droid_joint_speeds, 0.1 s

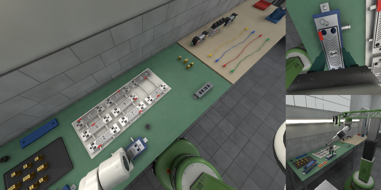R joints -112 84 132 111 -66 -54 80, 469 280 900, 0 0 -100, 100 1 0, 53. Torso joints 592. Base. Head -37 66. Camera 490 159 1490, 33 -25 -91, -60 -80 0

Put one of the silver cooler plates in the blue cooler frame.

[0.04, -0.11, 0.04, -0.14, 0.06, 0.04, 0.03, 0.53, 0.001, 0.000, 0.000, 0.00, 0.00, 0.00]
